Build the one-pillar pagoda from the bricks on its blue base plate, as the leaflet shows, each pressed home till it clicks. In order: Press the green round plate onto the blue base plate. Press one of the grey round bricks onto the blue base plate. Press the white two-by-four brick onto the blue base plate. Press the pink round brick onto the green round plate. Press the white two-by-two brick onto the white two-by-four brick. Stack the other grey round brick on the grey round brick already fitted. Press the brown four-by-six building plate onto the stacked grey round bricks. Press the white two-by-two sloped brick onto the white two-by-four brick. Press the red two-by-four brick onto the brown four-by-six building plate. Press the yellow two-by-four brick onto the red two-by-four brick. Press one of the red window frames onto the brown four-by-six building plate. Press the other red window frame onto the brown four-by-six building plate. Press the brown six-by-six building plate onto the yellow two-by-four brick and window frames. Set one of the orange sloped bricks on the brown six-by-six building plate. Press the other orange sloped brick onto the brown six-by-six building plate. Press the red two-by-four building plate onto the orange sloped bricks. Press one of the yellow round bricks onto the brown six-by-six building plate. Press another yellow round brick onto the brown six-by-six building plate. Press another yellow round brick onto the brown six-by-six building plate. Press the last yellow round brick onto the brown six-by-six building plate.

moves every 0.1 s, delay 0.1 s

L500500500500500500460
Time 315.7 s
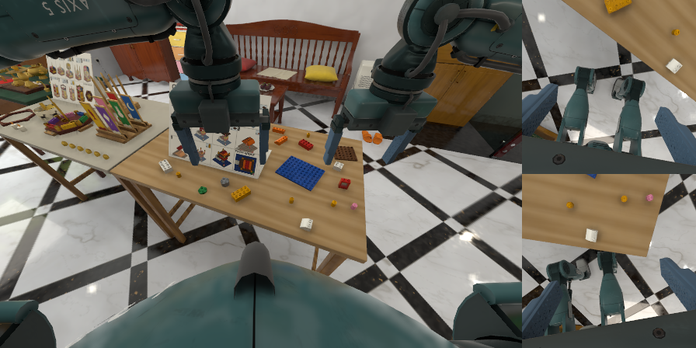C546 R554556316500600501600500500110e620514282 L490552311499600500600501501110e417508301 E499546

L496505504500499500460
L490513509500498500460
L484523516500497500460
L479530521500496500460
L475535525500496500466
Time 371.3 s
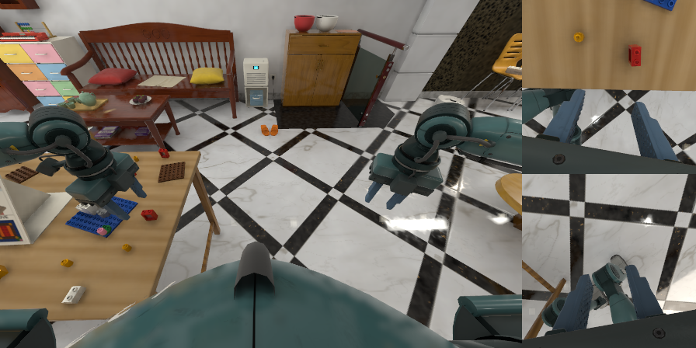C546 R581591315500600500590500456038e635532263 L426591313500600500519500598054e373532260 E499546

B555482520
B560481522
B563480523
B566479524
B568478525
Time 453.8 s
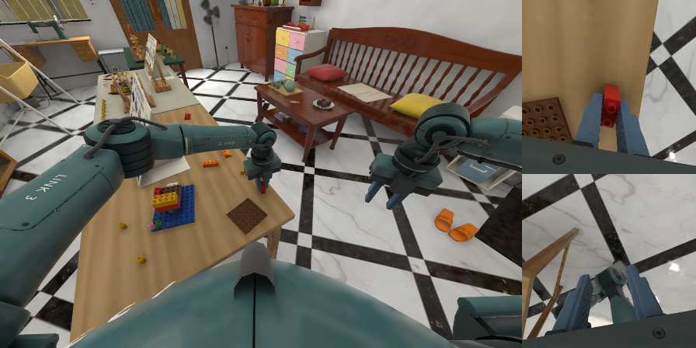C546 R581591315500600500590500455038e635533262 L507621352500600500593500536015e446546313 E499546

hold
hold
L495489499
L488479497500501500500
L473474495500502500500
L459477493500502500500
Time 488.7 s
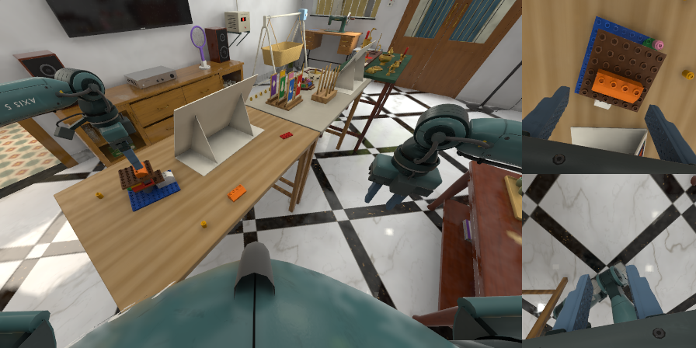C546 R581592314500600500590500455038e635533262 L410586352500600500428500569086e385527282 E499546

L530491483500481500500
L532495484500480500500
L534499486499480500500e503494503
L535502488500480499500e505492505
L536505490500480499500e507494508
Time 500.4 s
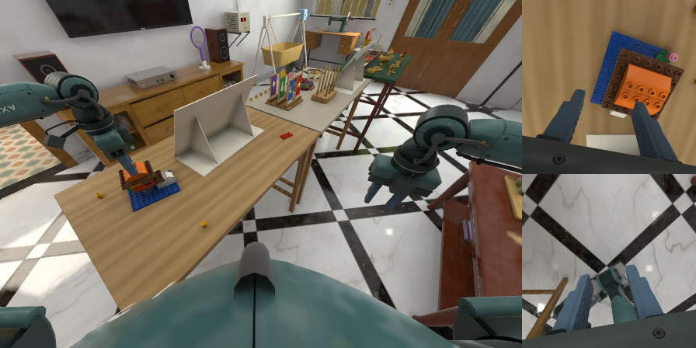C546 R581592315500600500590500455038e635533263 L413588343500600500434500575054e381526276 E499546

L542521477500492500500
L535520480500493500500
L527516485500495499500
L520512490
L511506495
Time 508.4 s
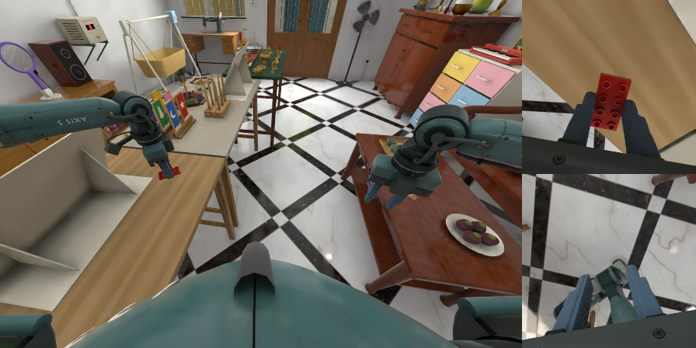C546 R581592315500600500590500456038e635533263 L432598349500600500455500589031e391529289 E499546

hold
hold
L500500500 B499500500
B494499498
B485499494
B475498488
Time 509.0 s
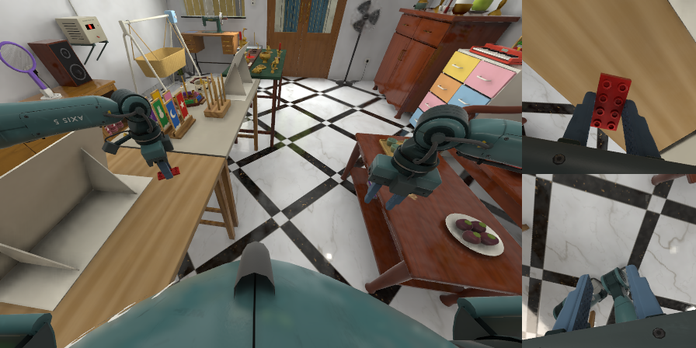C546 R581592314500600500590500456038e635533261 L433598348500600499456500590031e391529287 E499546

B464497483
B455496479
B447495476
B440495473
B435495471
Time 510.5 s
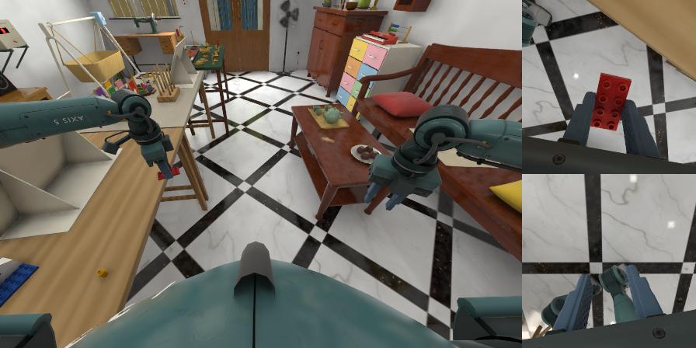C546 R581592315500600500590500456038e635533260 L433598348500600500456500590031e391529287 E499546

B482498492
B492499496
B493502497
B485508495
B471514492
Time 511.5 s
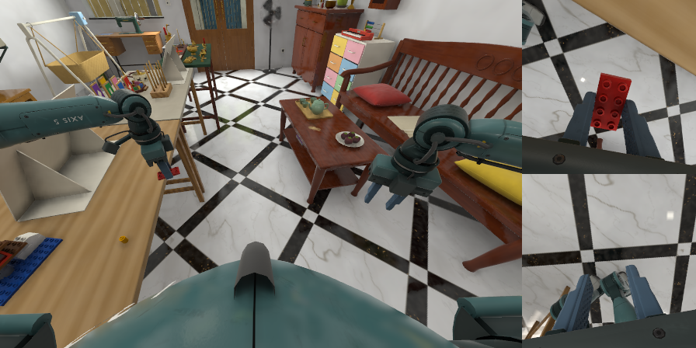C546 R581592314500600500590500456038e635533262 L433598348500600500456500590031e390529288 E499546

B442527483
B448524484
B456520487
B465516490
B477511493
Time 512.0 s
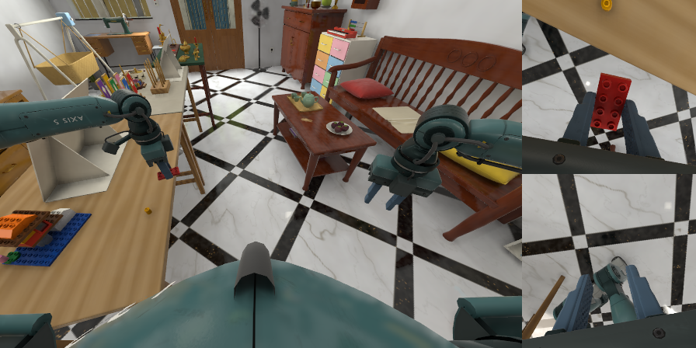C546 R581592315500600500590500456038e635533263 L433598348500600500456500590031e390529289 E499546

B489505496
B497503500
B499506502
B497512503
B494518503
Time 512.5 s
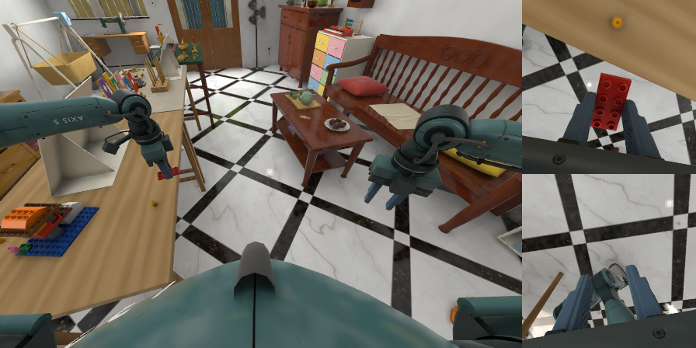C546 R581592314500600500590500455038e634533262 L432598348500600500456500590031e390529288 E499546

B492524504
B491529505
B490532506
B489535507
B488537508
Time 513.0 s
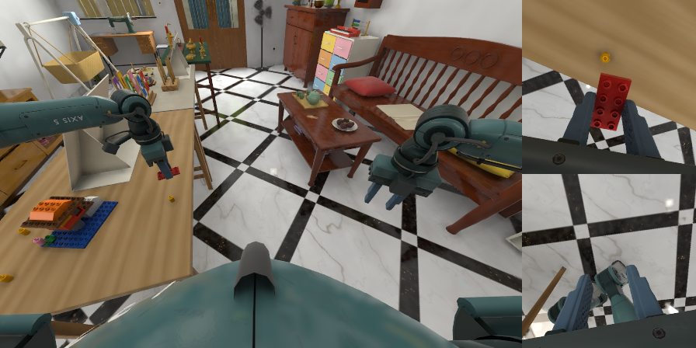C546 R581592314500600500590500455038e635533262 L433598348500600500456500590031e390529288 E499546

B488538508
B488537507
B488536507
B489535507
B490532506
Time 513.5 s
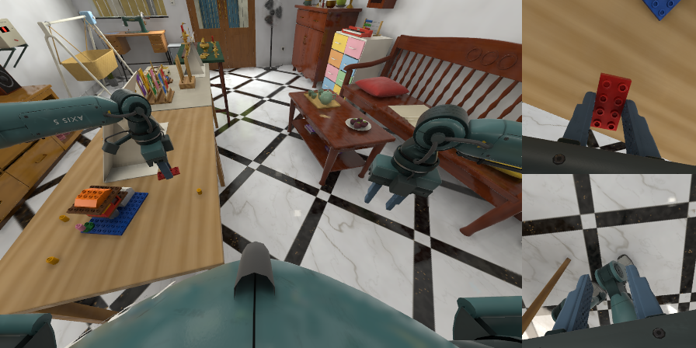C546 R581592314500600500590500455038e635533262 L433598348500600500456500590031e390529288 E499546

B491528505
B493523505
B494519504
B496514503
B498508501
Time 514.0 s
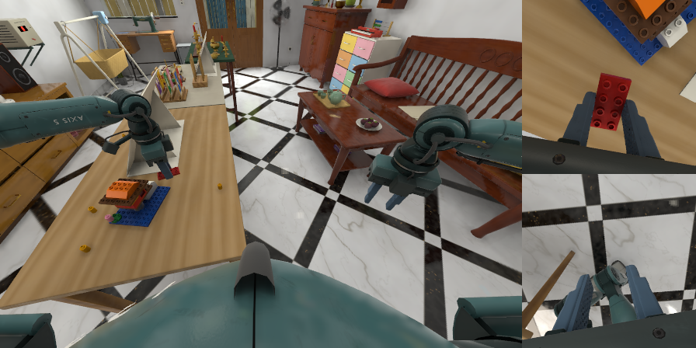C546 R581592315501600500590500456038e635533263 L433598348500600500456500590031e390529288 E499546

hold
hold
hold
hold
hold
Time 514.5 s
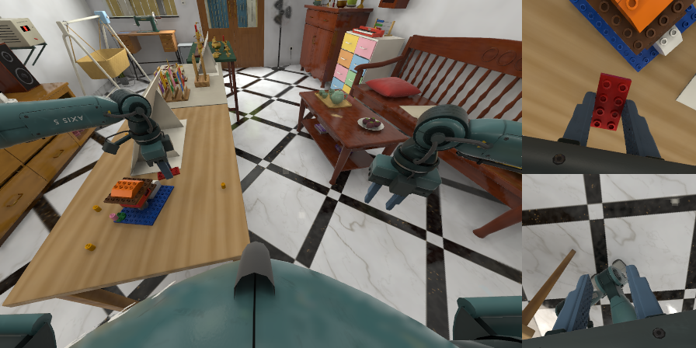C546 R581592315500600500590500456038e635533263 L433598348500600500456500590031e390529288 E499546

L497488498500506500500
L492476496500512500500
L482471491500516500500
L472477486500518500500
L465486482500520499500
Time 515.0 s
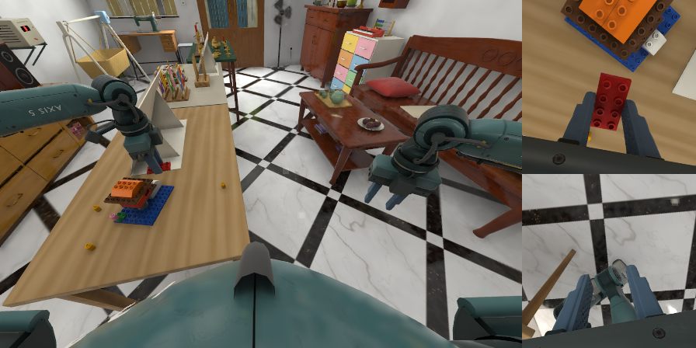C546 R581592315500600500590500455038e635533262 L427589346500600500472500596031e387527285 E499546

L462495481500520499500
L463505482500519500500
L466511483500518500500
L475515487499513501500
L484514492500507500500
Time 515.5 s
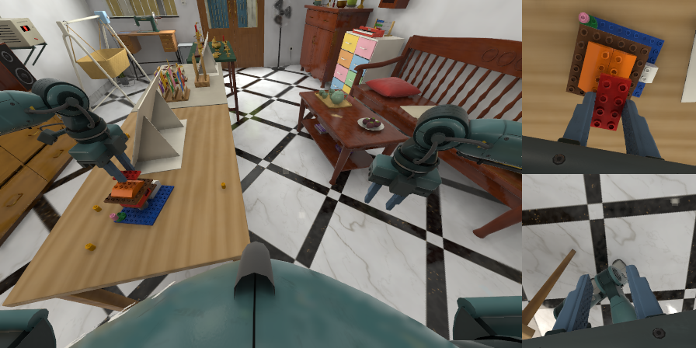C546 R581592315500600500590500455038e635533263 L408590336501600500507500600031e377530268 E499546

L493510497
hold
hold
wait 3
L501499500
hold
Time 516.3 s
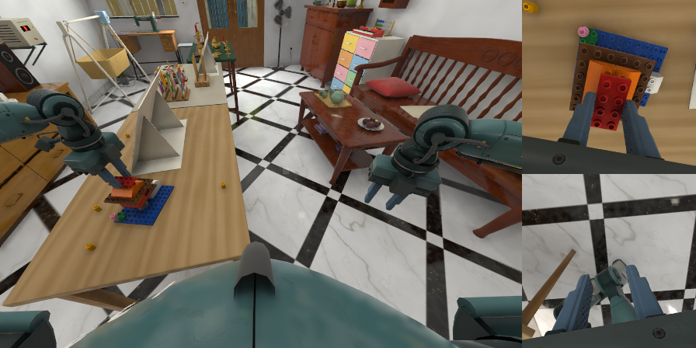C546 R581592315500600500590500455038e635533262 L406593335501600500509500600031e376531267 E499546

hold
hold
L499504501499501501500
L498508501
L498508500
L498505500
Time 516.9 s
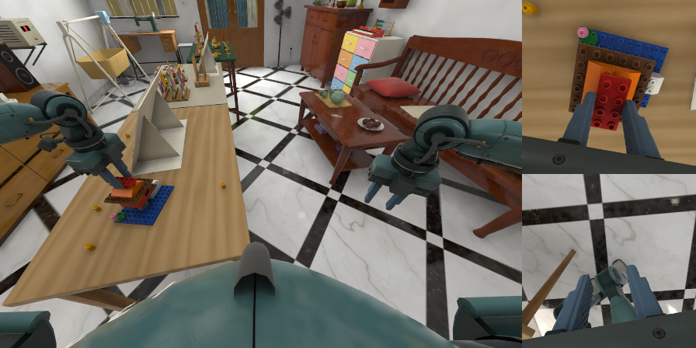C546 R581592315500600500590500456038e635533262 L406594336500600499510501599031e376532268 E499546

L498504500
L499504500
L500505500
L500508500
L500512500
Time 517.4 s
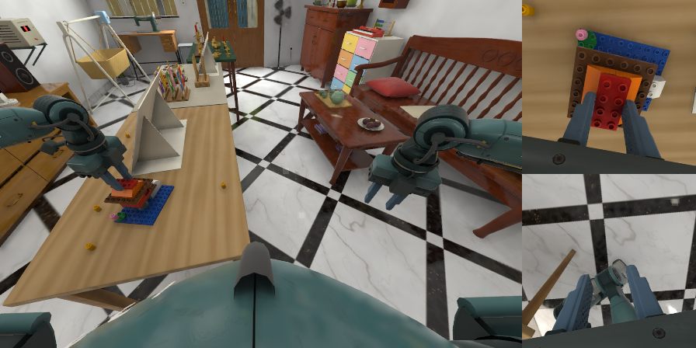C546 R581592315500600500590500456038e635533263 L406596336501600499510500599031e376532268 E499546

L500514500
L500514500
hold
L500507500e501499502
L499504500e500496499
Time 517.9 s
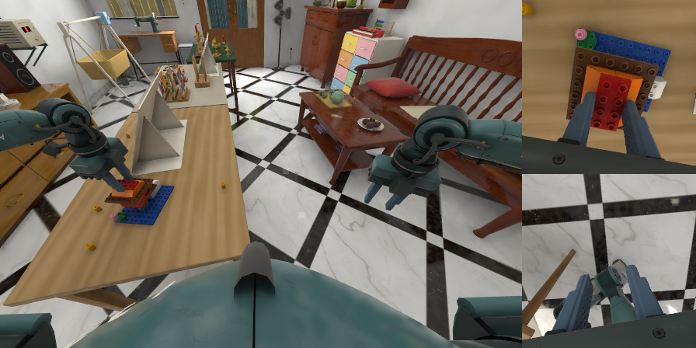C546 R581592315500600500590500456038e634533263 L406597336500600500510500599031e376533268 E499546

L500501500
L500498500
L500497500
hold
hold
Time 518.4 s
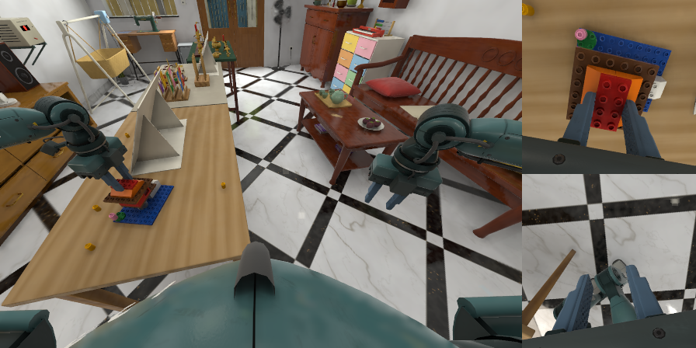C546 R581592314500600500590500456038e635533262 L406596335501600499510501599031e377531268 E499546

hold
L500501500
L500502500500500500510
L500502500500500500508
hold
hold
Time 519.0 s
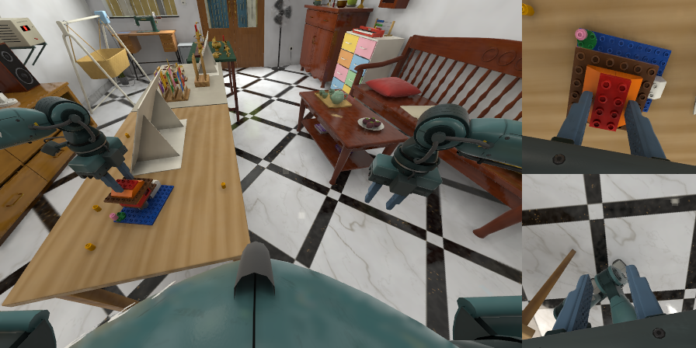C546 R581592315500600500590500455038e635533262 L406597336501600499510501599040e377531268 E499546

L501499500
L505491501
L512483504500500500497
L527488509
L542499515
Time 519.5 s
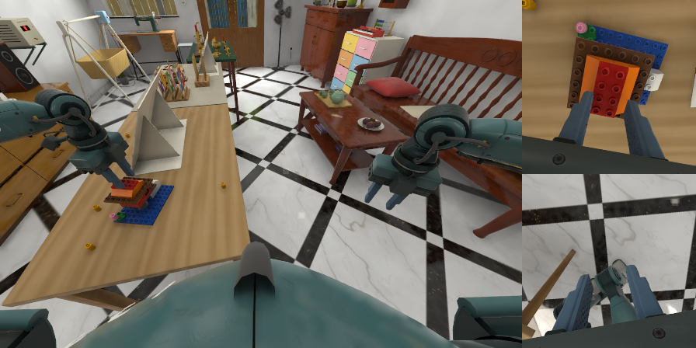C546 R581592315500600500590500455038e635533263 L409592337501600499510501599036e377530269 E499546

L552509518
L554512518
L553514517
L552515518e530499535
L552517518e534503536
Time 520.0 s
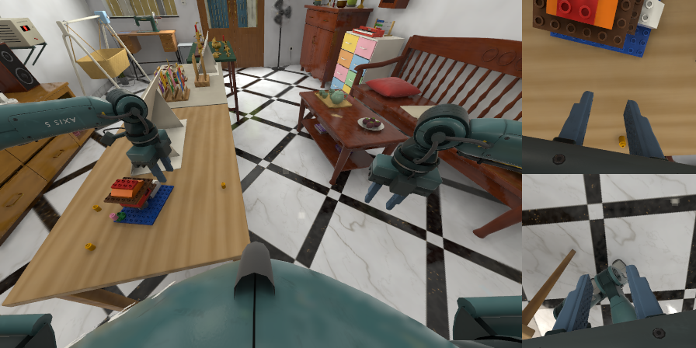C546 R581592315500600500590500456038e635533263 L436597345500600499510501599036e388530286 E499546

L551517518e535507533
L551520517e538510531
L549521517e540510528
L544520515
L537518513501500500500
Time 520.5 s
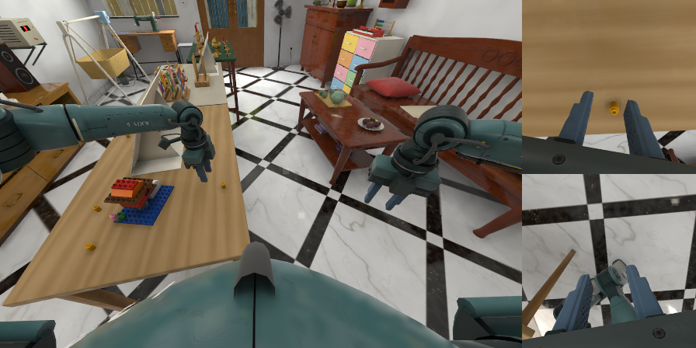C546 R581592314500600500590500456038e635533262 L464608355500600499510501599036e412534305 E499546

L527518509
L517516506
L507510503
L502503501
hold
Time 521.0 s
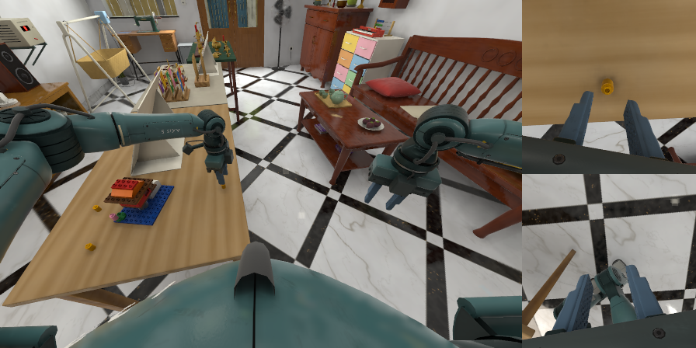C546 R581592315500600500590500456038e635533262 L472615357500600499510501599036e420538309 E499546

hold
L497507499
L495514498
L495519498
L498518499
L500515500
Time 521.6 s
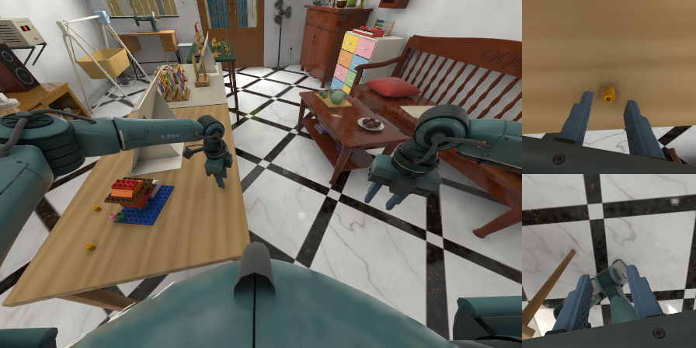C546 R581592315500600500590500455038e635533262 L471620357500600500510500599036e420542308 E499546

L500511500
hold
L500502500
hold
L500500500500500500464
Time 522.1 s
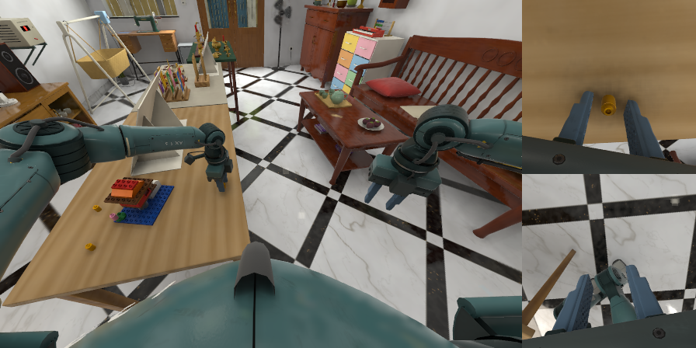C546 R581592315500600500590500455038e635533262 L470624357500600500510500599036e420543308 E499546

hold
L500500500
hold
hold
hold
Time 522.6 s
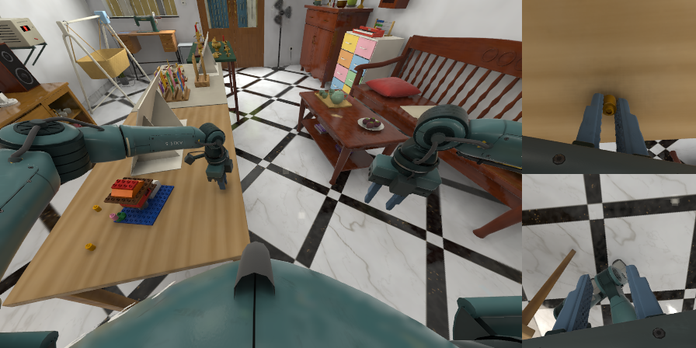C546 R581592315500600500590500455038e635533262 L471624357500600500510500599015e420543308 E499546

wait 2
L500490500501499500500
L500480500501497500500
L500477500500496500500
L500482500499496500500
L500490500500497500500
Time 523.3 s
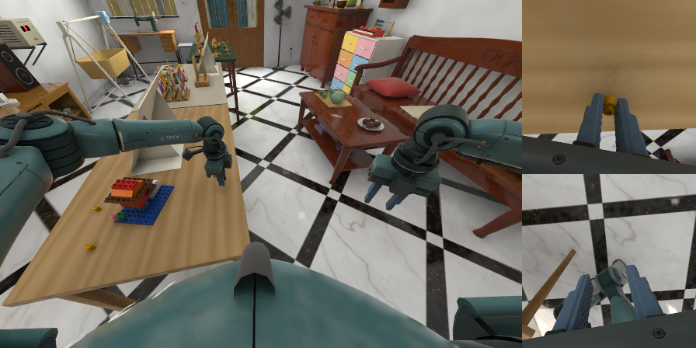C546 R581592315500600500590500456038e635533263 L471618357500600501507499600015e419540308 E499546

hold
hold
hold
hold
B498502497
B496504494
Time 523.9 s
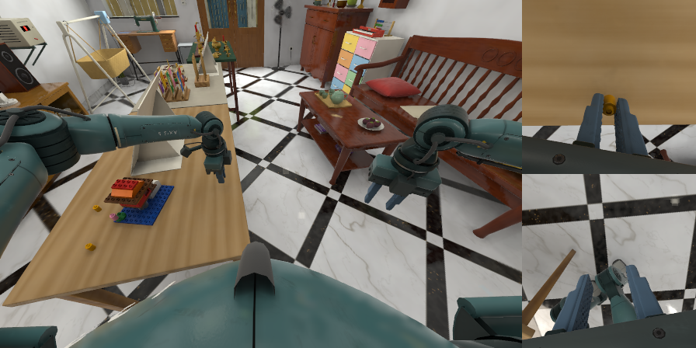C546 R581592314500600500590500456038e635533262 L471615357500600500504500600015e418539308 E499546

B493507491
B491509488
B489511485
B487514482
B485516480
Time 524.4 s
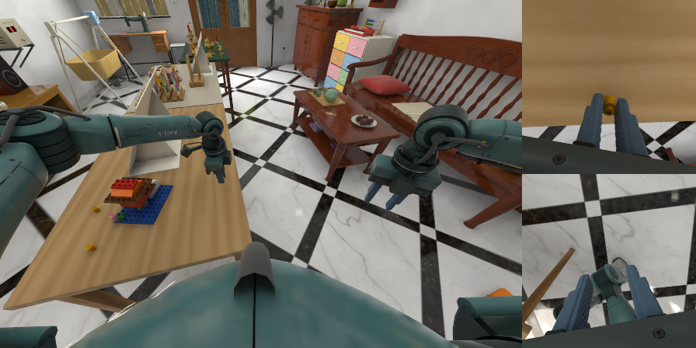C546 R581592314500600500590500456038e635533262 L471615357500600500504500600015e418539308 E499546

B483518477
B481520474
B479522471
B477525468
B476527466
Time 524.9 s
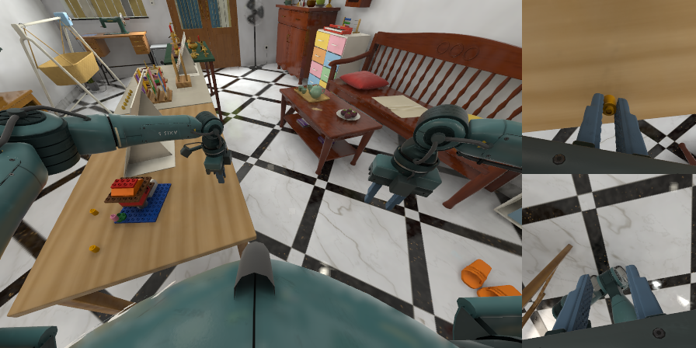C546 R581592315500600500590500456038e635533265 L471615357500600500504500600015e419539308 E499546

B474529463
B472530461
B471532459
B469533457
B468535455
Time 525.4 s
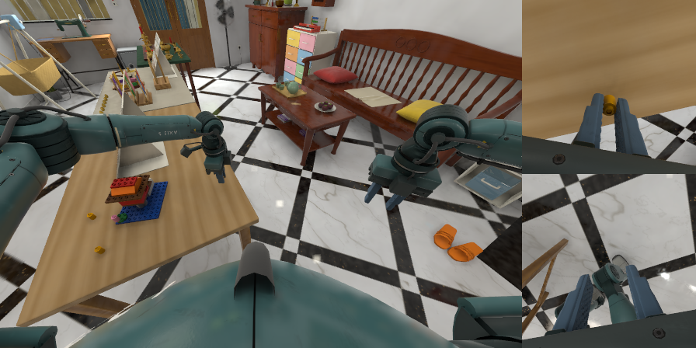C546 R581592315500600500590500455038e636533266 L471615357500600501504499600015e419539308 E499546

B467537453
B466538451
B465539450
B464540449
B463541448
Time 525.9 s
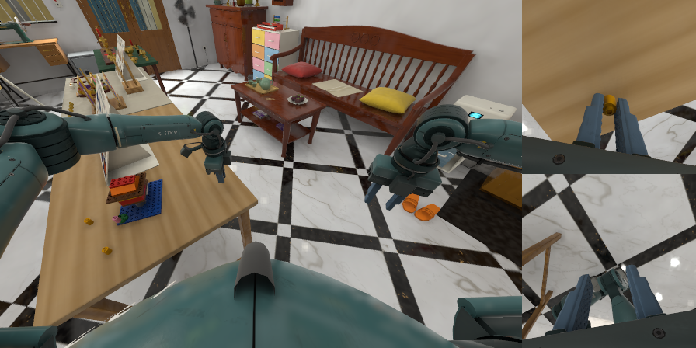C546 R581592315500600500590500456038e635533262 L471615357500600501504500600015e418539308 E499546

L499500500 B462542446
B461543445
B461544445
B461544445
B461544444
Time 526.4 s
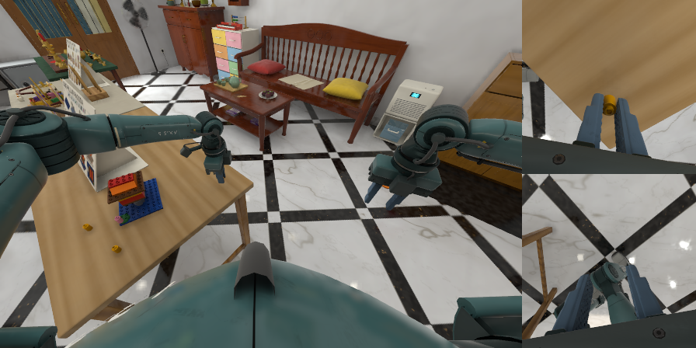C546 R581592315500600500590500456038e635533262 L470615357500600501504499600015e418539308 E499546

B461545443
B460545443
B460545444
B461544444
B461543444
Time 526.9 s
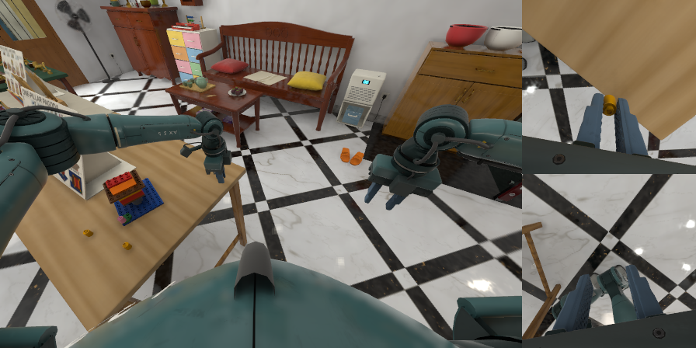C546 R581592315500600500590500456038e636533267 L470615357500600501504499600015e419539309 E499546

B462543445
B462543446
B463542447
B463541448
B464540449
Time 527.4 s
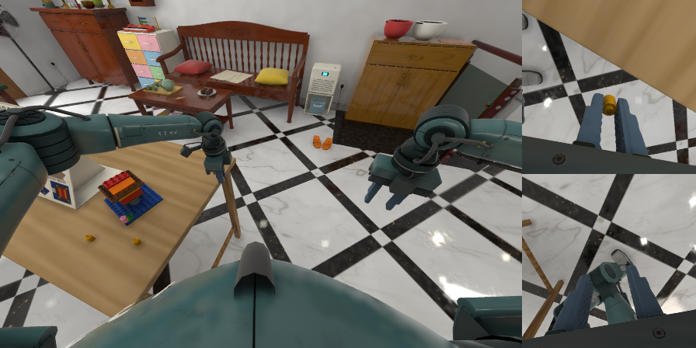C546 R581592315500600500590500456038e635533262 L470615357500600501504499600015e418539308 E499546

B465539450
B466537452
B467536454
B469534456
B470533458
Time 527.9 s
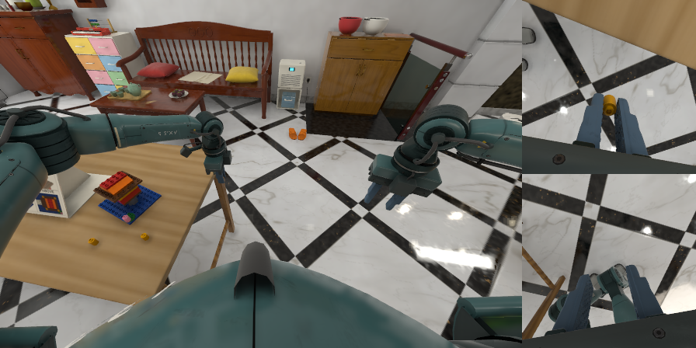C546 R581592315500600500590500456038e635533263 L471615357500600501504499600015e418539308 E499546

B471531460
B473530462
B475528464
B476526467
B478523470
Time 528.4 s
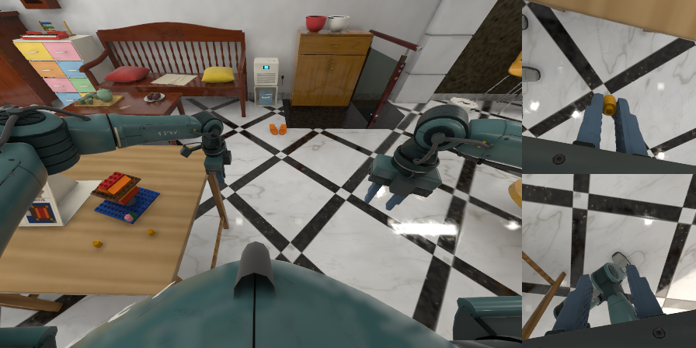C546 R581592314500600500590500455038e635533262 L471615357500600501504499600015e418539308 E499546

B480521472
B482519474
B483517477
B485515481
B488513484
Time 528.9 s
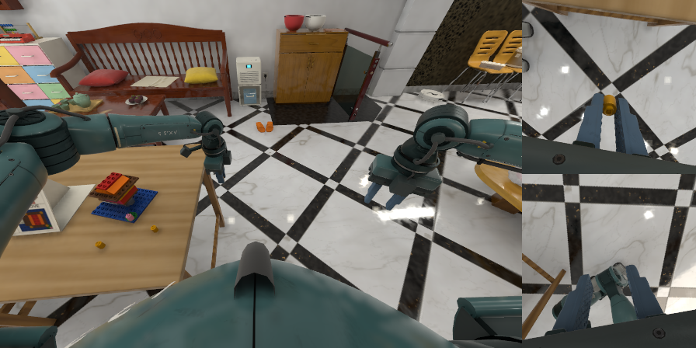C546 R581592315500600500590500455038e635533264 L471615357500600501504499600015e418539308 E499546

B491511487
B493508489
B494505492
B496503495
B498502499
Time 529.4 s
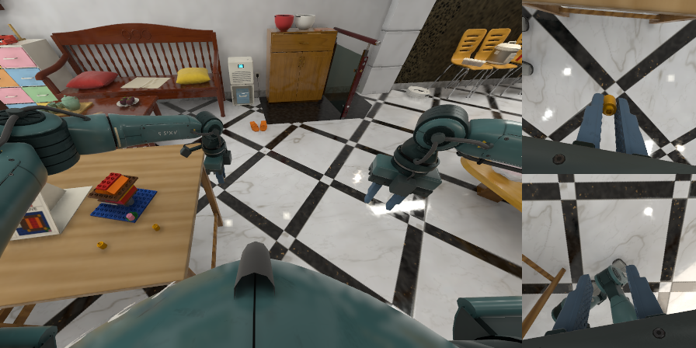C546 R581592315500600500590500455038e635533263 L471615357500600501504499600015e418539308 E499546

B499505502
B497510505
B495517507
B493524510
B492529512
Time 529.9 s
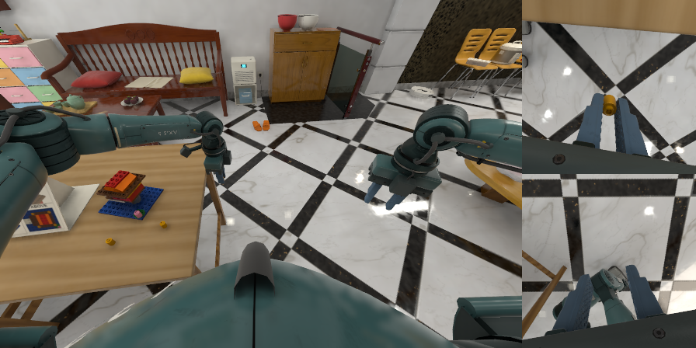C546 R581592315500600500590500456038e636533262 L470615357500600501504499600015e420539309 E499546

B490532514
B489535515
B489536515
B490536515
B490534515
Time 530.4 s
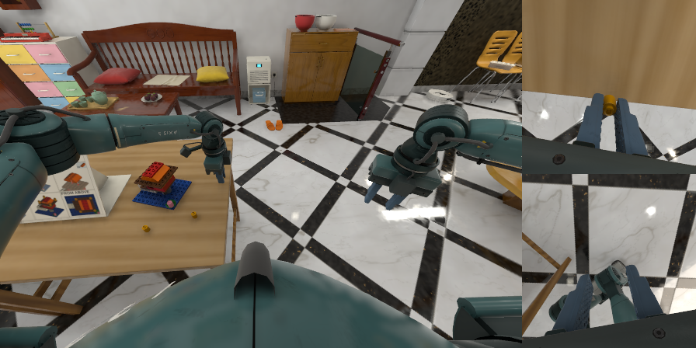C546 R581592315500600500590500455038e637533262 L471615357500600501504499600015e421539309 E499546

B491532514
B492528512
B493522510
B495516507
B497510504
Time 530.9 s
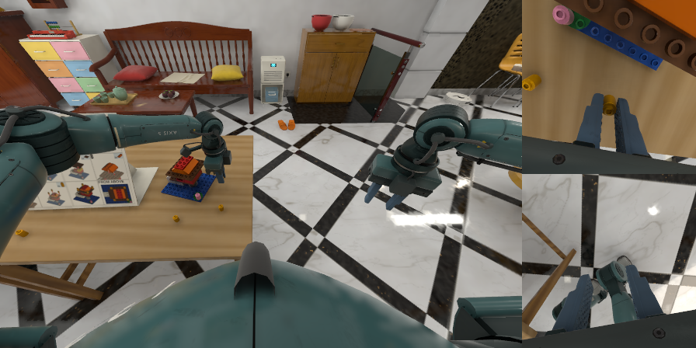C546 R581592314501600500590499455038e636533262 L471615357500600501504499600015e419539308 E499546

hold
hold
hold
hold
hold
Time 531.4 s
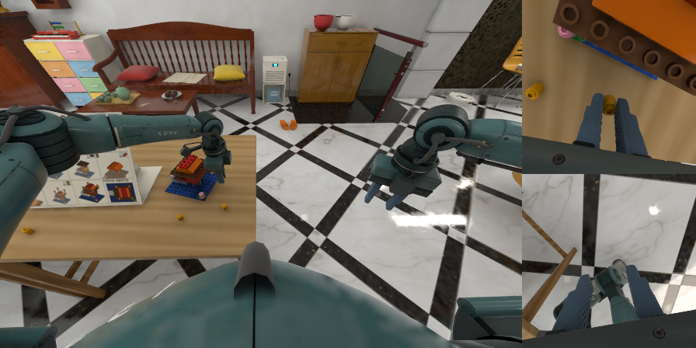C546 R581592315500600500590500456038e635533263 L471615357500600501504499600015e418539308 E499546

L499487500500497500500
L497472500500494500500
L490459499500491500500
L481455497500489500500
L469457497499488500500
